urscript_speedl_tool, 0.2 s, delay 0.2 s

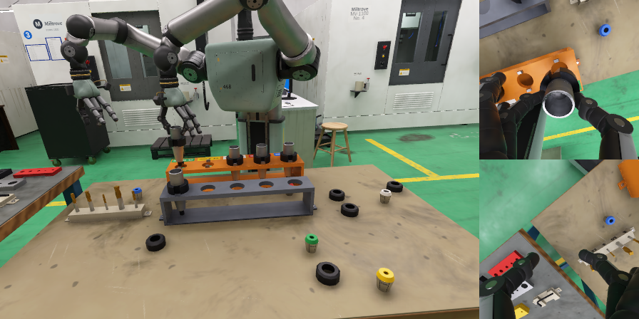R -540 182 911, 0 100 -1, 87 -1 -50, 54, tips 0 -37 144, 23 102 129, 0 35 146, -23 101 131. L -232 218 867, 0 100 1, -94 -1 33, 32, tips 0 26 144, 23 -77 145, 0 -24 147, -23 -78 146. Base. Camera 450, -2 36 93, 100 5 0

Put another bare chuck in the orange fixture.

speedl(in_tool([0.000, 0.000, 0.000, 0.00, 0.00, 0.00]), a=5) # right
rq_move(145) # right
set_thumb([0.000, 0.000, 0.000]) # right
set_index([0.000, 0.000, 0.000]) # right
set_middle([0.000, 0.000, 0.000]) # right
set_ring([0.000, 0.000, 0.000]) # right
speedl(in_tool([-0.001, 0.004, 0.141, 0.00, 0.00, 0.00]), a=5) # left
rq_move(220) # left
set_thumb([0.000, 0.000, 0.000]) # left
set_index([0.000, 0.000, 0.000]) # left
set_middle([0.000, 0.000, 0.000]) # left
set_ring([0.000, 0.000, 0.000]) # left
set_base([0.000, 0.000, 0.00])
